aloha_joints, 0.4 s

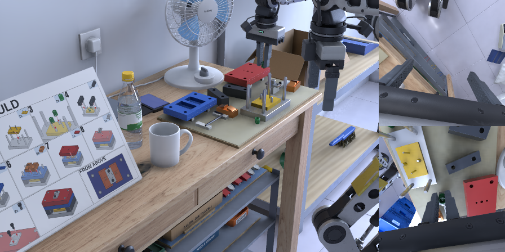R joints 99 83 -97 119 -88 91 -14, 351 -366 131, 0 0 -100, 76 -65 1, 14. L joints -24 131 46 119 129 -84 52, 339 219 283, 0 0 -100, 0 100 0, 110. Torso joints 333. Base. Camera 668 1279 754, -5 -89 -46, -100 5 0
[-0.426, 2.293, 0.808, 2.075, 2.253, -1.461, 0.905, 1.00, 1.729, 1.455, -1.693, 2.074, -1.543, 1.592, -0.243, 0.12, 0.333, 0.000, 0.000, 0.000]

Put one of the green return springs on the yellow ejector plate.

[-0.425, 2.295, 0.809, 2.074, 2.256, -1.463, 0.905, 1.00, 1.724, 1.233, -1.748, 2.108, -1.547, 1.519, 0.011, 0.00, 0.332, 0.000, 0.000, 0.000]
